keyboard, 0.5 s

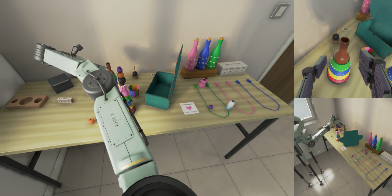R -267 363 625, 69 55 46, 61 -12 -78, 68. Base. Camera 547, 0 69 72, 100 0 0

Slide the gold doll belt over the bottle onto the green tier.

> a81 f39 s21 k7 q23 j6 z8
